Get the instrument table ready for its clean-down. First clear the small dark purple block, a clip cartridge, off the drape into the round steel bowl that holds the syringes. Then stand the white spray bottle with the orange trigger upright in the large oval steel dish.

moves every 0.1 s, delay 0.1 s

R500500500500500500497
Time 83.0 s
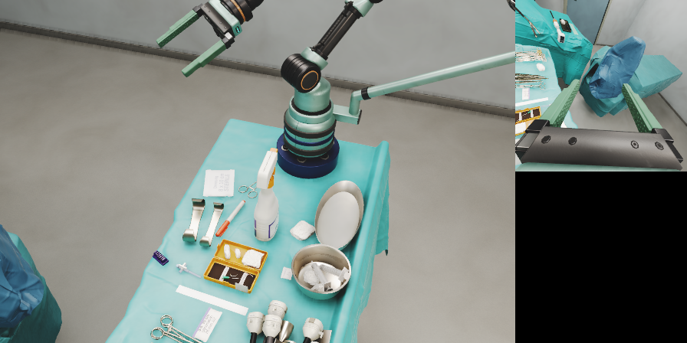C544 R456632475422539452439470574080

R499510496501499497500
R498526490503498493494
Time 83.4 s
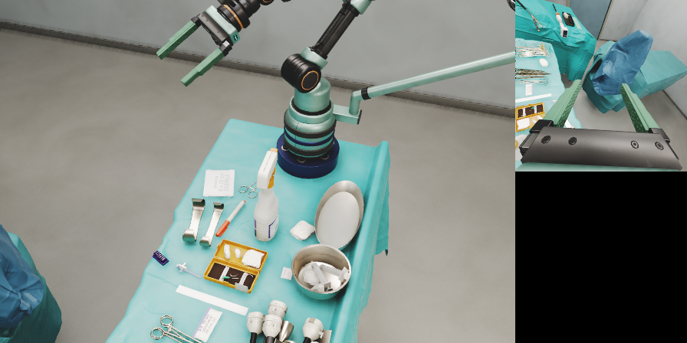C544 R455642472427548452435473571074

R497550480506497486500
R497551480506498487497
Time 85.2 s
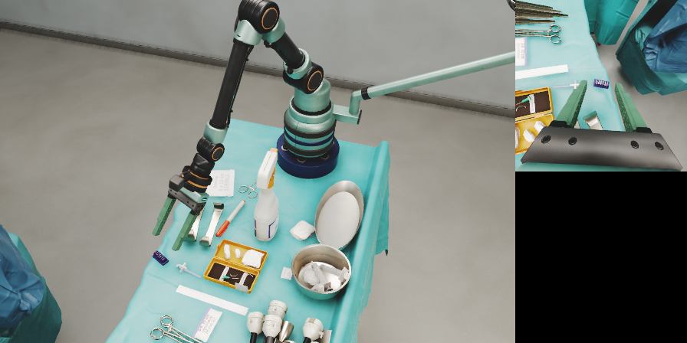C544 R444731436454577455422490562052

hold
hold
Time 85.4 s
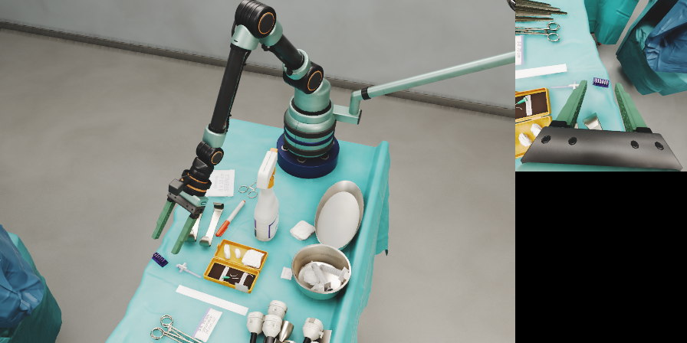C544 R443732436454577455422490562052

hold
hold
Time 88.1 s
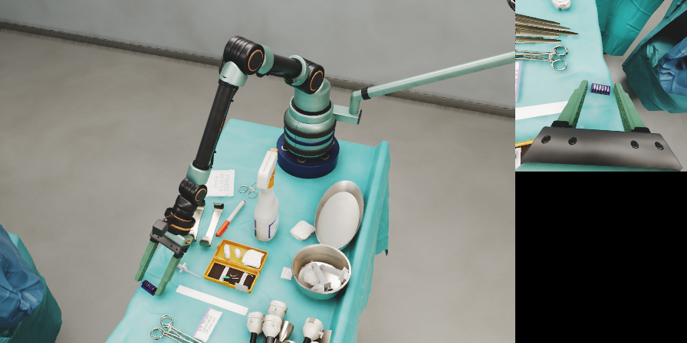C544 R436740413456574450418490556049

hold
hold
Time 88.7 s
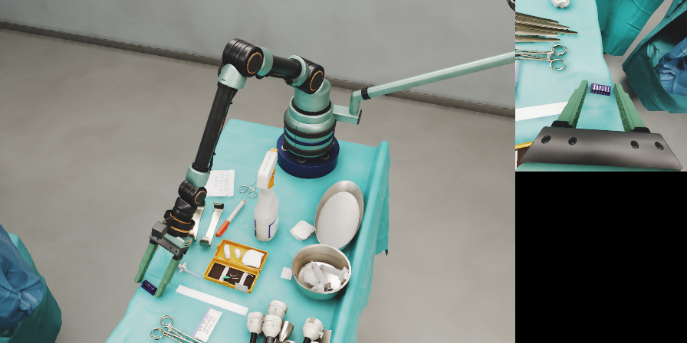C544 R436741412456574450418490557041

R500501501500500500490
R500501500500500500490
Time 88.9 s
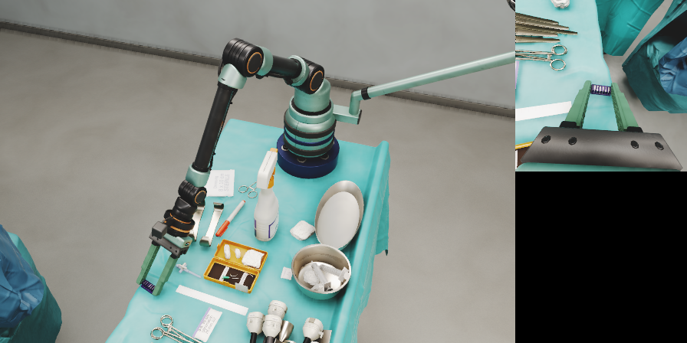C544 R436741412456574449418490557036

R500501500500500500490
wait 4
R504485502
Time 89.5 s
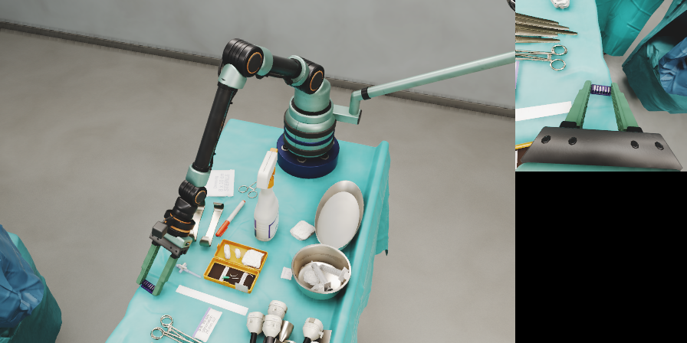C544 R436741412456574449418490557036

R508469504500499500500
R515459503501498500500
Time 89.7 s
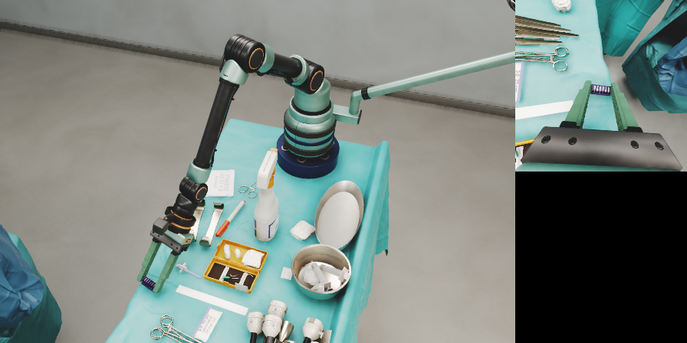C544 R438734413456574449418490556036

R522458500501496500500
R533464496501494499500
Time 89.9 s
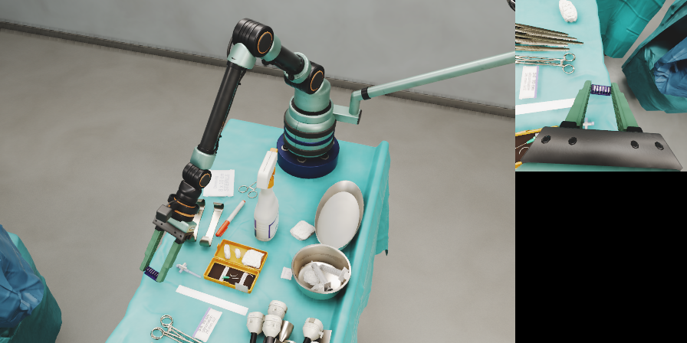C544 R442725414457574449416489554036

R542473492501493499500
R548483490501491499500
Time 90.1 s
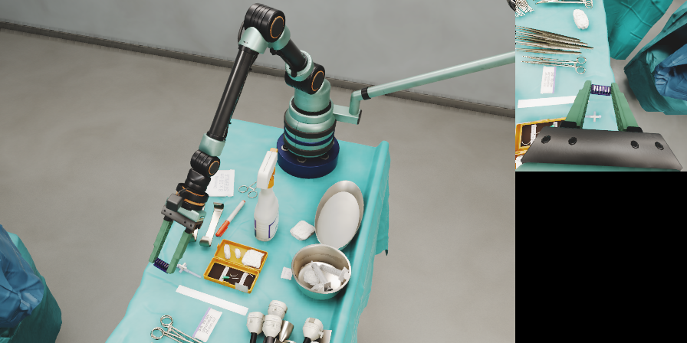C544 R451719412460575447414489549036

R551490487501490499500
R553493486501489499500
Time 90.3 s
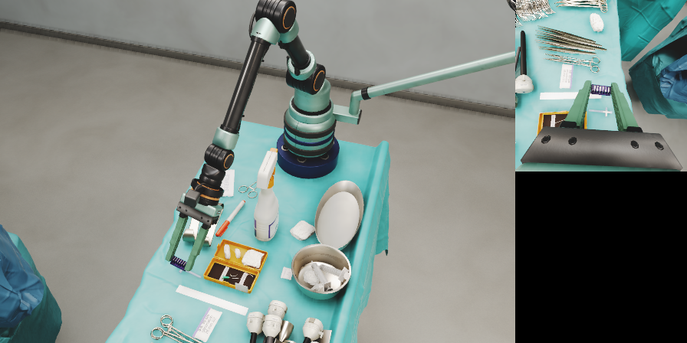C544 R461716410465576445410489543036

R554493486501489499500
R554494488501489499500
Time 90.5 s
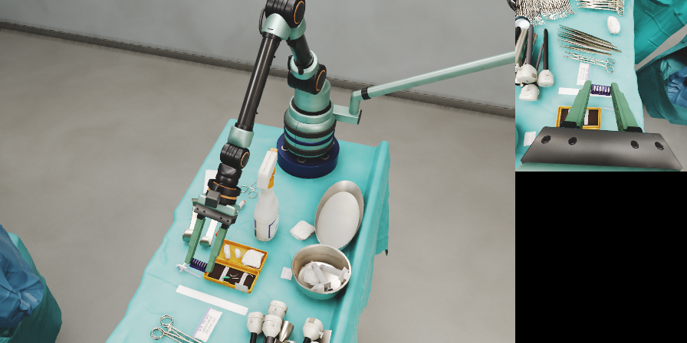C544 R472715408470576443407490535036

R555494491501488499500
R555495496502488499500
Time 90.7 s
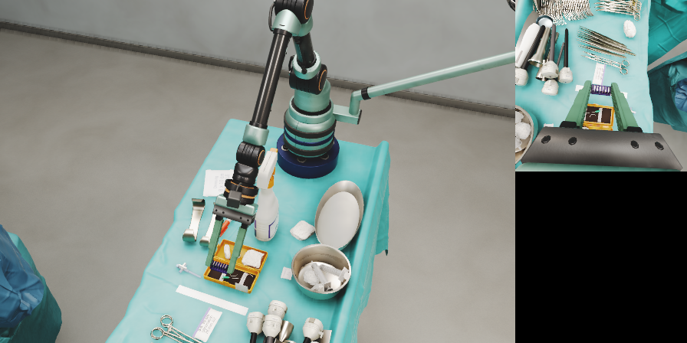C544 R484714406475577441404490527036

R555495500502488499500
R555496505501489499500
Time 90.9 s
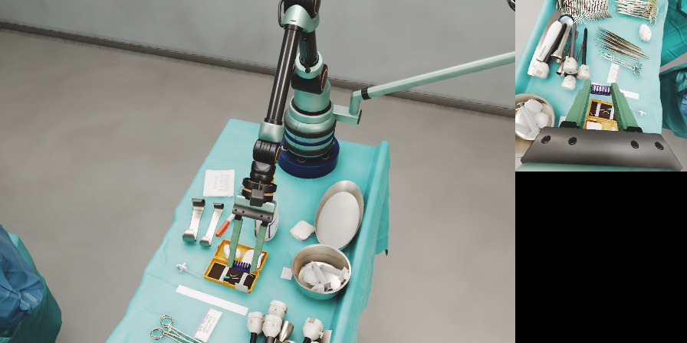C544 R495713406481578440402490518036

R554498511501489499500
R552500518501489499500
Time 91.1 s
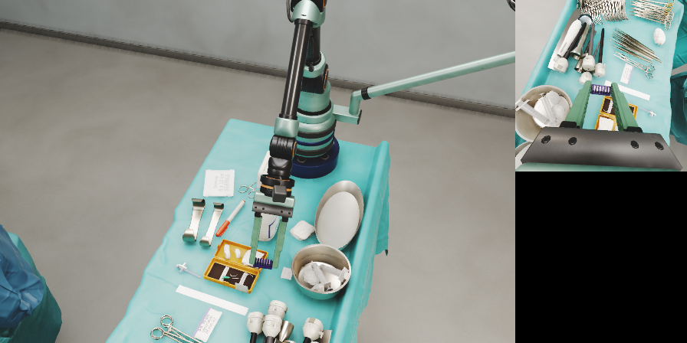C544 R506712409486578439401490511036

R549501523501489500500
R547505526501489500500
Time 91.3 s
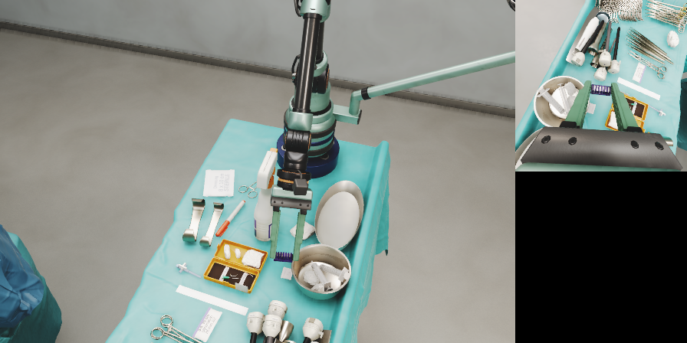C544 R516712414491578439401490502036

R544510525501489499500
R532517517501492499500
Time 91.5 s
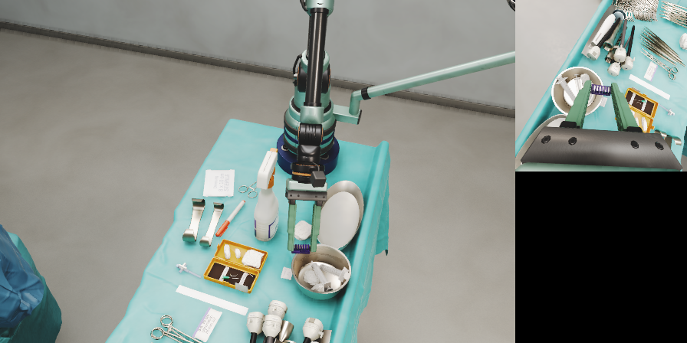C544 R525714419495579439401490494036

R519521508501495499500
R509515503
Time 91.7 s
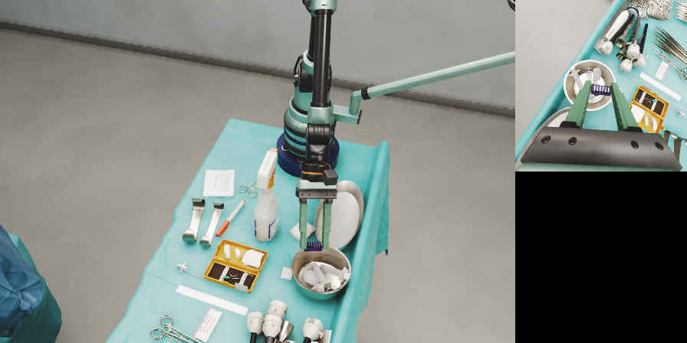C544 R530719421498579439401490491036

hold
R501500500500500500500
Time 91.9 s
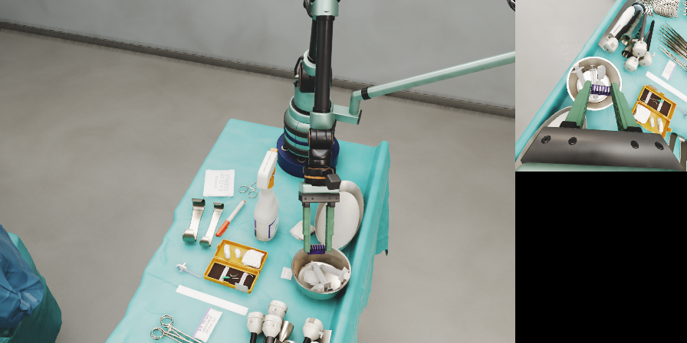C544 R531720422498579439401490490036

hold
R499502499
R497514495
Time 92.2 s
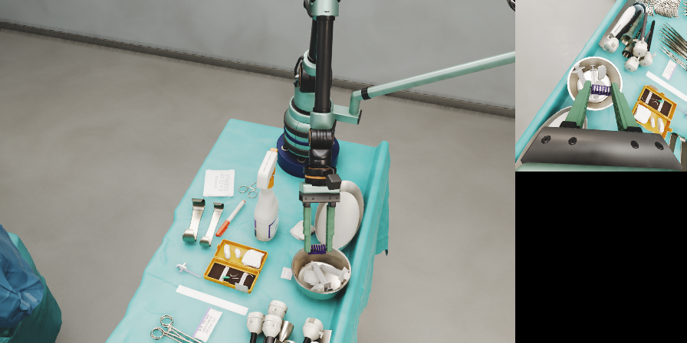C544 R531720422498579439401490490036

R496527492500501500500
R496529492
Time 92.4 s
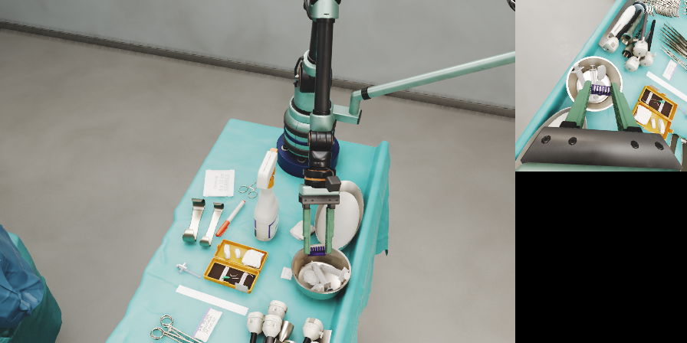C544 R530724420498579439401490490036

R496524493500501500500
R498515496
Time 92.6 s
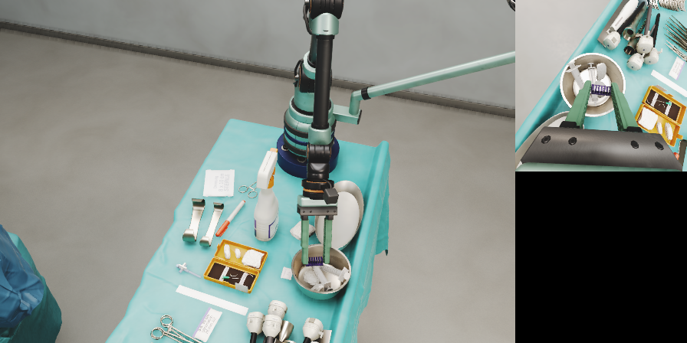C544 R529730418498579439401490491036

R499507498500500500510
R500502499500500500508
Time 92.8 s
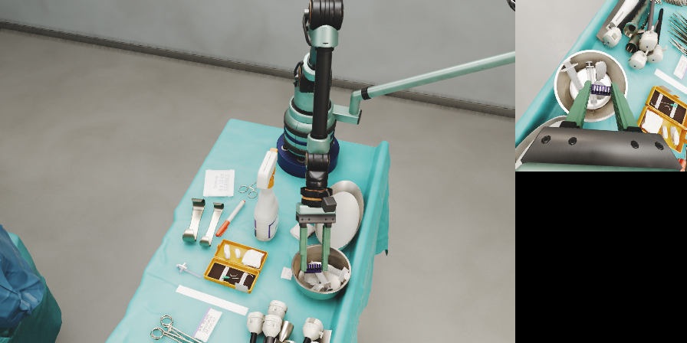C544 R529733418497580439401490492036

hold
hold
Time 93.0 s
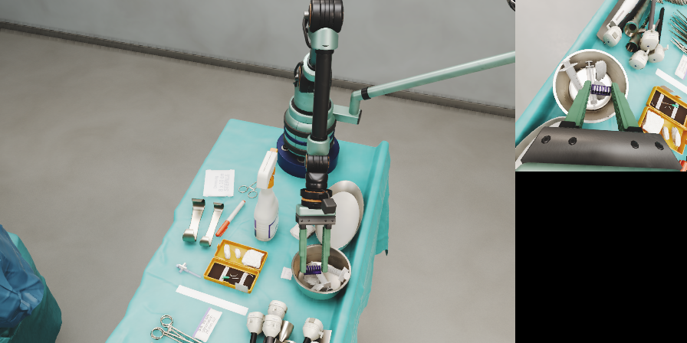C544 R529733418497580439401490492044

hold
hold
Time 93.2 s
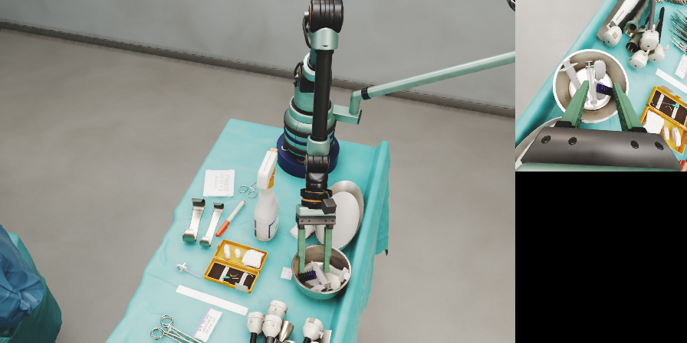C544 R529733418497580439401490492044

R501484503
R502468507
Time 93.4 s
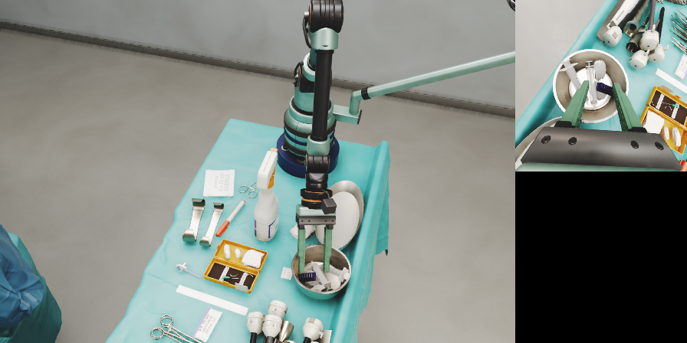C544 R529733418497580440401490492044

R501458510501500500500
R498455512502501500503
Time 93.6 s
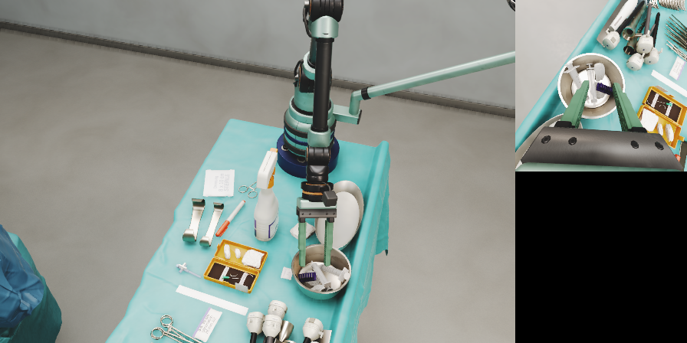C544 R529724420498580439401491491044

R493454515504502500500
R489455518507504500505
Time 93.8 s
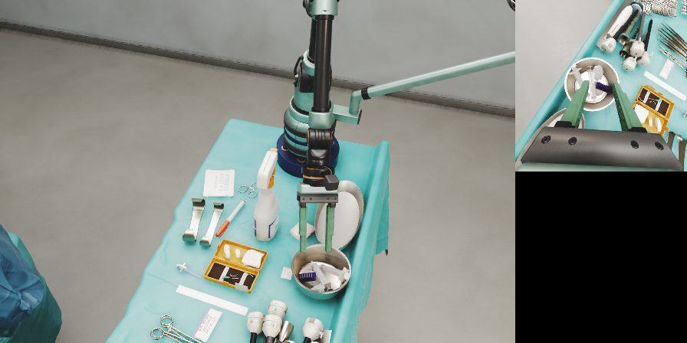C544 R529714422497581441401491492044

R484457520509506499500
R479459522510507499508
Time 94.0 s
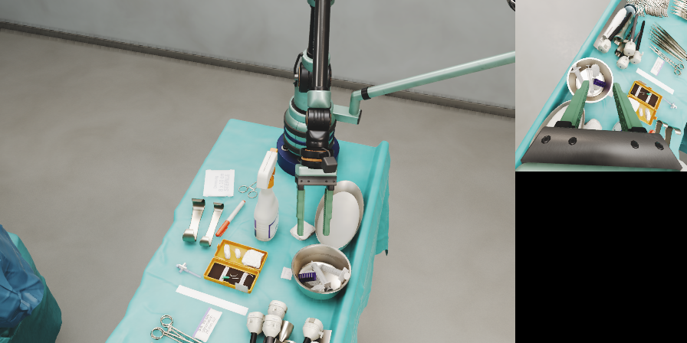C544 R526704427496584446400492495044

R477461524510508499500
R476463527511509498505
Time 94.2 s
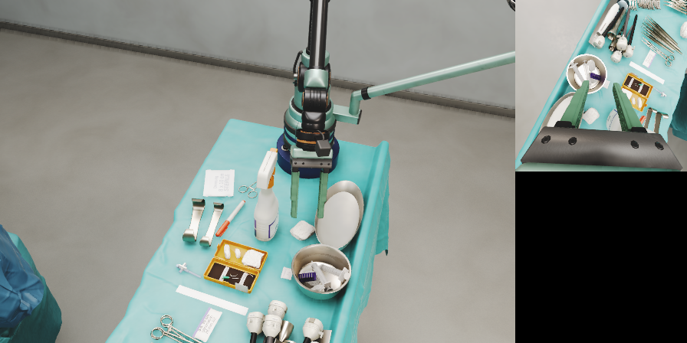C544 R522696432494588452400493499052

R475465531512510498500
R475468534512510497503
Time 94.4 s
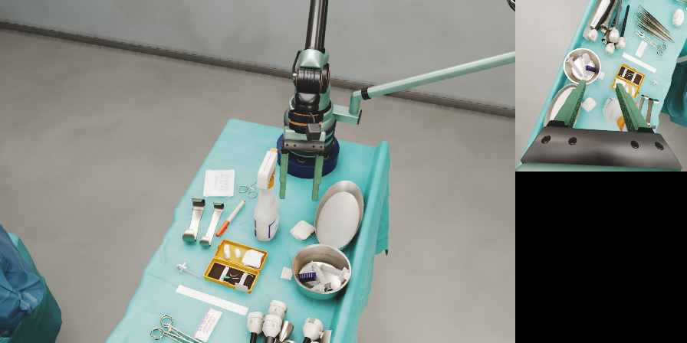C544 R517688438492591460400494506056

R476474538512511497500
R478482540511512497500
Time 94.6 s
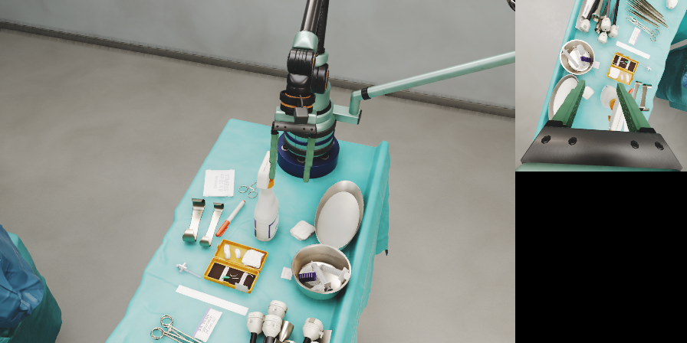C544 R512681445491594468401495513059

R482496532509510497500
R486508520506507498500
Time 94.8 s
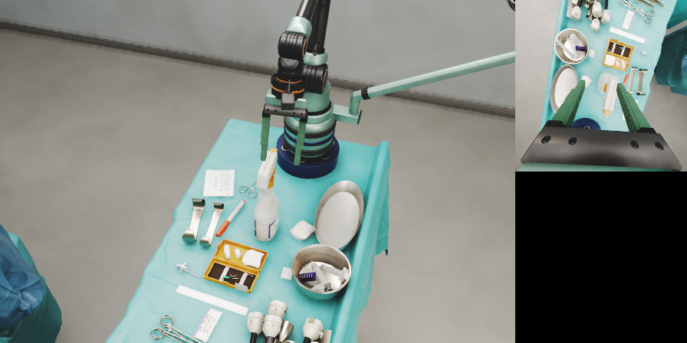C544 R508678453491597476402496521059

R491509510504504499500
hold
